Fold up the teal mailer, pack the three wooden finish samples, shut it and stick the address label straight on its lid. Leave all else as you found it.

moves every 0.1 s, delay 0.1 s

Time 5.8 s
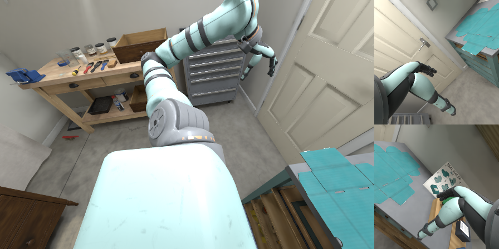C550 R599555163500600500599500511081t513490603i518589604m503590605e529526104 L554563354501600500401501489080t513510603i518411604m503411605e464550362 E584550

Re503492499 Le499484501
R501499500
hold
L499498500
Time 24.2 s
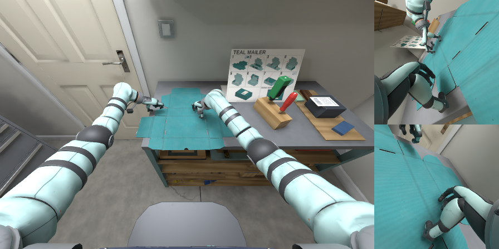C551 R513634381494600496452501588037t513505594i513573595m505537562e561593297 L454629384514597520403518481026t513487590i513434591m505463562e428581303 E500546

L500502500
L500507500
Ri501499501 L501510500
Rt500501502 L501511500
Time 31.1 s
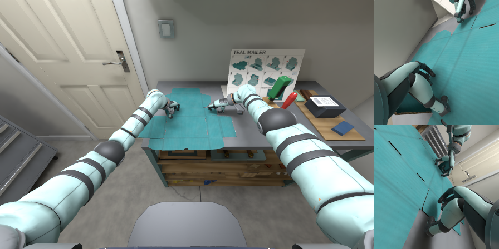C551 R540633386486597520403483516025t514513591i513565591m505537562e563569309 L481634381506600497454500411036t513494594i513427595m505463562e436594296 E500546

Lt499502502
hold
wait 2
R500498497 L500506497 B501500501
L500506496 B502500501
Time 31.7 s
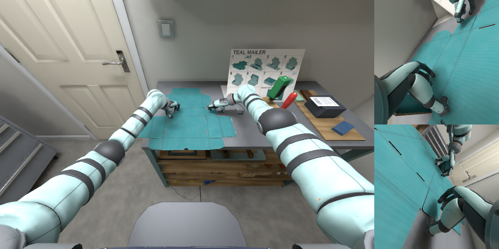C551 R540633386486597520403483516025t514513591i513565591m505537562e563569309 L481634381506600497454500411036t512494594i513427595m505463562e435594296 E500546

Lt500502502i501500501
hold
R500499498 Lt500502502
hold
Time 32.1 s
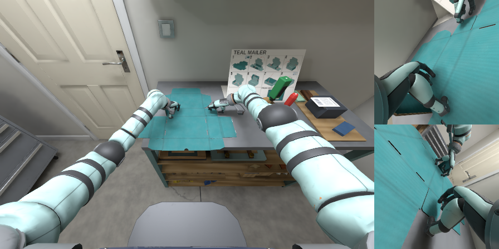C551 R540633385486597520403483516025t514513591i513565591m505537562e562566310 L481634380506600497454500411036t513494595i513427596m505463562e435594295 E500546

L499507498i500499501
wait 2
L499499500500500500500
R500498500
R500497502500502500500e507515495 Lt500503501i500499500
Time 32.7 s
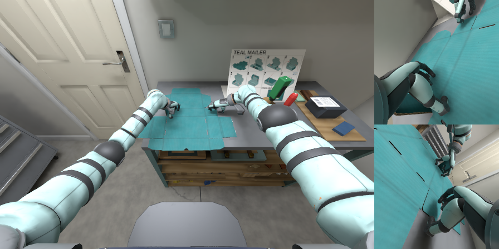C551 R540633385486597520403483516025t514513591i513565591m505537562e562566309 L481634380506600496454499411036t513494596i513427596m505463562e435594296 E500546

R501496501500503500500e511523492 Li500500499
R501494499500503500500e514528488 Lt499501500
R500494496501504500500e514530487
R499494494501504500500e512524487
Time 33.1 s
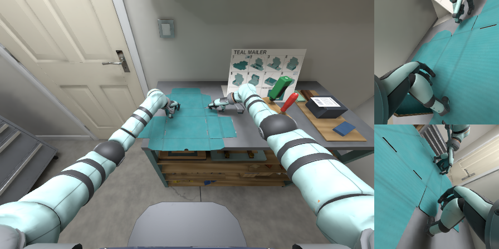C551 R541632386487597520403483519025t514513591i513565591m505537562e567575306 L481633380506600496455499411037t513495596i513427596m505463562e435594295 E500546

R499494494e507514492 Lt500501499
hold
hold
hold
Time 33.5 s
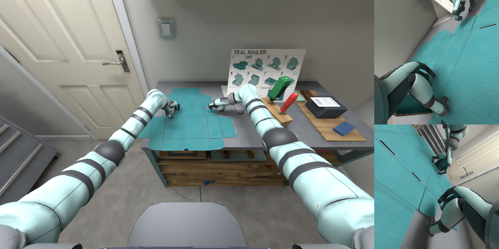C551 R541631385488597521404483522025t514513591i513565591m505537562e571583301 L481634380506600496454499411037t513495595i513426596m505463562e435594295 E500546

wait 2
Li500501500
R499497497
R498497496 Lt499500500
hold
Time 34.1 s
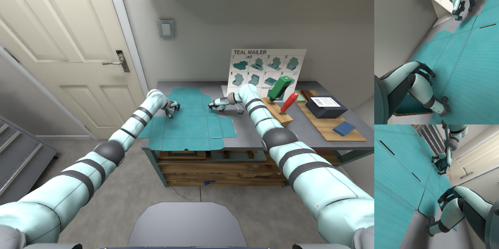C551 R541631385488597521404483522025t514513591i513565591m505537562e571583301 L481634380506600497454500411037t513495595i513427595m505463562e435594295 E500546

hold
R499499498
R499502498
R499506498
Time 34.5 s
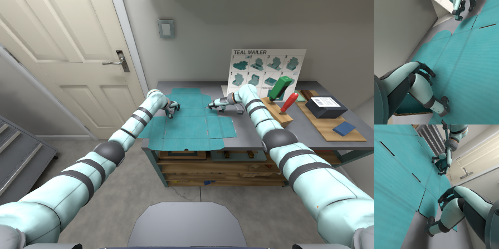C551 R540631385488597521404483522025t514513591i513565591m505537562e571584301 L481634380506600497454500411037t513495594i513427595m505463562e435594295 E500546

R499508498500501501500 Li499500500
R498507498 Lt500499500
R496504498
R493500498
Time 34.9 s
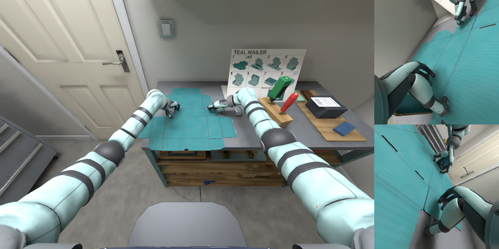C551 R540635385487597521404482523025t513513590i513565591m505537562e569583301 L481634380506600497454500411036t513494594i512427595m505463562e435594295 E500546

R492499498 L500499499
R492498498 Li501500500
R494494498501499500500
R496488498
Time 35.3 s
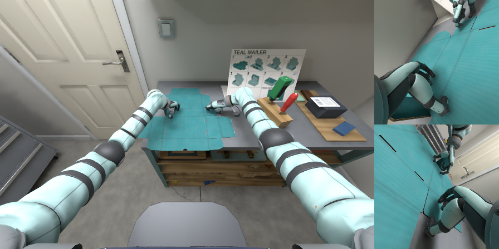C551 R537634385487597521404482523025t513513591i513565591m505537562e568584301 L481634380506600497454500411036t513494594i512427595m505463562e435594295 E500546

R495482497501499501500 Lt500501500i500499500
R493480496501498501500t500501499 Li500499500
R490478497502497501500
R484476498502497501500
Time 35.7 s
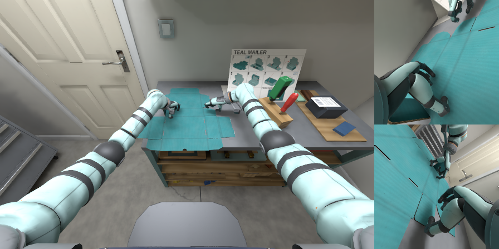C551 R535627384486596522404481520025t513513591i513565591m505537562e570585300 L481634380506600497454500411037t513495594i513427595m505463562e435594295 E500546

R476478497502496501500
R470482497502496501500
R465491497503496501500
R461500497503495502500 Lt500500501
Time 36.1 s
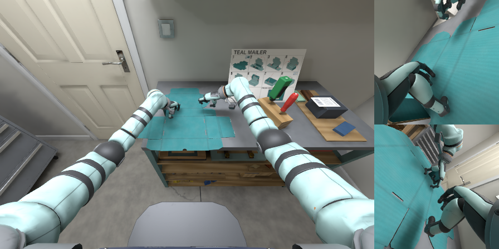C551 R523619384483595524403479514025t513514590i513565591m505537562e567585301 L481634380506600497454500411037t513495594i513427595m505463562e435594295 E500546

R464510497503495502500
R469517497503495501500
R477520497503496501500
R485520497502497502500
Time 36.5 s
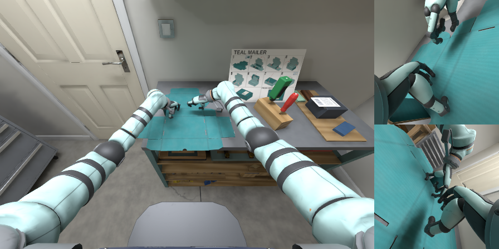C551 R509625384479594527403477505025t513514590i513565591m505537562e558583302 L481634380506600497454500411037t513494595i513427595m505463562e435594295 E500546

R492518497501498501500
R496511497501498500500
R502493498500500499500
R508476498498503498500
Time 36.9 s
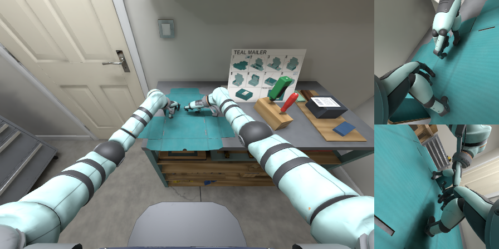C551 R505632383477593528403475502025t513514590i513565591m505537562e551579304 L481634380506600497454500411037t513494595i513427595m505463562e436594295 E500546

R515469498496506497500
R520469497494509497500
R516469494491514496500 Lt500500499
R508471490490518496500
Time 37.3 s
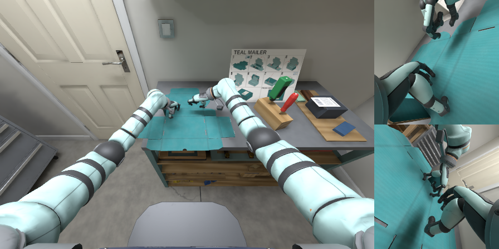C551 R512620383484596523403481515025t513514590i513565591m505537562e559584302 L481634380506600496454500411037t513494595i513427595m505463562e435594295 E500546

R503481491494512497500
R500492496498504499500
Li500501500
hold
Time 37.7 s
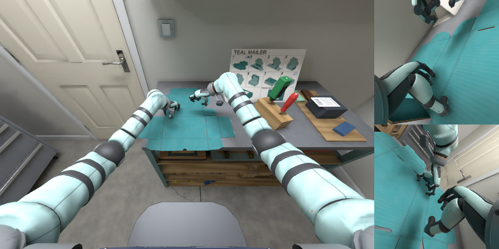C551 R513614381491598518406486530025t513514590i513565591m505537562e564586301 L481634380506600497454500411037t513494594i513426595m505463562e435594295 E500546

Lt500500501
hold
R501499499
hold
hold
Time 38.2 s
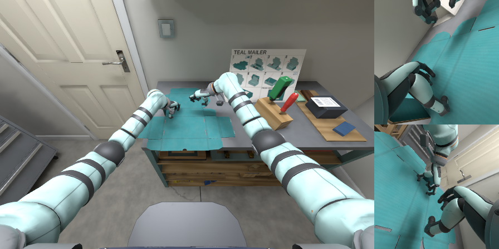C551 R514614381491598517406486530025t513514590i513565591m505537562e564586301 L481634380506600497454500411036t513494595i513427595m505463562e435594295 E500546

R500498499 Lt500501500
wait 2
R515503501501499501500
R530509504502498501500
R536511504502497501500
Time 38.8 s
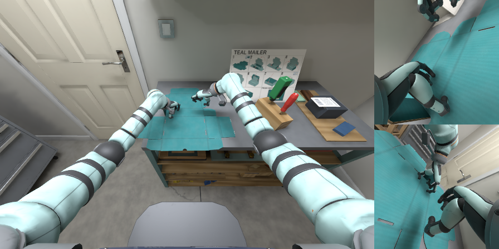C551 R518615382490598518405485529025t513514590i513565591m505537562e565586301 L481634380506600497454500411036t513494594i513427595m505463562e436594295 E500546

R536510504502497501500
R533510504501497501500
R529512504501498500500
R521514502501498500500 L499501499
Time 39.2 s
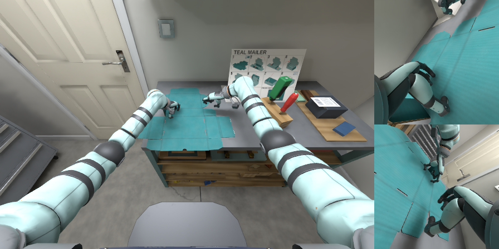C551 R533621384487597520404483524025t513514590i513565591m505537562e570585300 L481634380506600497454500411036t513494594i513427595m505463562e435594295 E500546

R514516500501499500500 L499502499
R507519499 L499504499t500501501
R502519499 L499506500
R499511499 Li500499501
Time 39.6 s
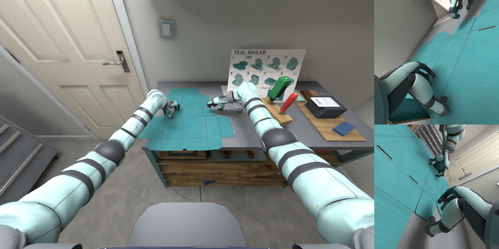C551 R538629385487597521404482522025t513514590i513565591m505537562e570584302 L481634380506600497454500411036t513495594i513427595m505463562e435594296 E500546

R499503500
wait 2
Li499498501
hold
R499498501
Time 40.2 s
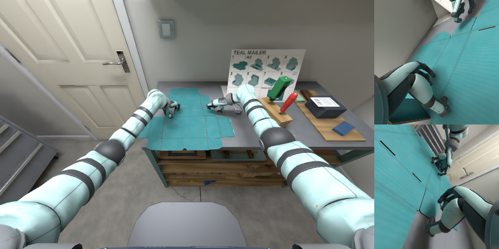C551 R538631386487597521404482523025t513514590i513565591m505537562e569583303 L481634381506600497454500411037t513495594i513428595m505463562e436594296 E500546

hold
hold
Lt499500502i499497501
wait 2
R499506500 L499507499t499499501
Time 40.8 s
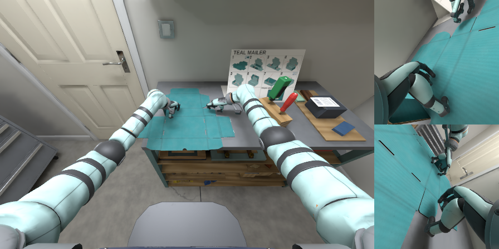C551 R538631386487597521404482523025t513514590i513565591m505537562e568582303 L481634381506600497454500411037t513495594i513428595m505463562e436594296 E500546

R498512500
R495509500 Li499496500
R493502500
R492499499
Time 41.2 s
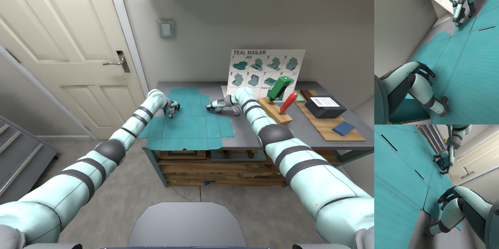C551 R537635386487597521404482523025t513514590i513565591m505537562e566581304 L481634381506600497454500411037t512495594i512428595m505463562e436594296 E500546

R493498499 Li500497501
R493494500500499501500t501501500 Lt500499502i500497501
R493489500501499501500
R492483499501498500500 Li501497501
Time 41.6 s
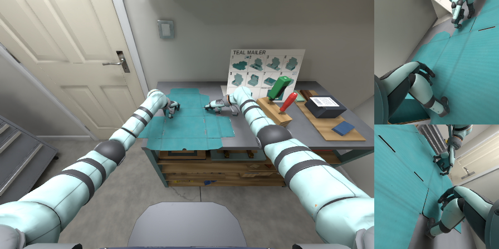C551 R535634386487597521404482522027t512511591i513565591m505537562e565581304 L481634381506600497454500411037t512495594i512427595m505463562e435594296 E500546

R490480499501498500500t502504498
R485478499502498501500 Lt501498501
R479478498502497502500t503505498
R471480498502496502500t503505498 Lt502497501
